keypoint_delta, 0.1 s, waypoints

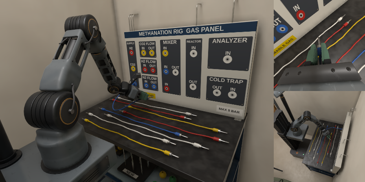R 8 372 899, 81 52 26, 29 1 -96, 14. Base. Camera 485, -3 35 94, 100 10 0

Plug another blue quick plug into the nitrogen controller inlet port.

R486495546461498552466498586 B500500500
